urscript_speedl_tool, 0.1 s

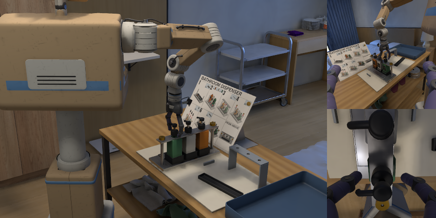R 48 794 1710, 0 100 0, 49 0 -87, 61, tips 0 -39 146, 0 39 146. L -489 524 1803, 99 7 -15, -16 7 -99, 126, tips 0 75 146, 0 -74 147. Base. Camera 1784, 0 37 93, 100 0 0

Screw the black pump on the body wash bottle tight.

speedl(in_tool([0.002, 0.001, -0.008, -0.03, -0.03, -2.03]), a=5) # right
rq_move(131) # right
set_thumb([0.000, 0.000, 0.000]) # right
set_index([0.000, 0.000, 0.000]) # right
speedl(in_tool([0.000, 0.000, 0.000, 0.00, 0.00, 0.00]), a=5) # left
rq_move(0) # left
set_thumb([0.000, 0.000, 0.000]) # left
set_index([0.000, 0.000, 0.000]) # left
set_base([0.000, 0.000, 0.00])
